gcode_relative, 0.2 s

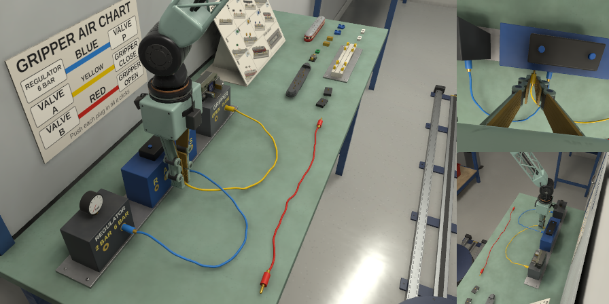R 705 -516 72, -1 0 -100, -79 -62 0, 13. Base. Camera 916 181 750, -34 -69 -64, -90 44 0

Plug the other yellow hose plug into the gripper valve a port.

G91 G1 X4.5 Y-6.3 Z0.3 A0.0 B0.0 C0.0 S0.2
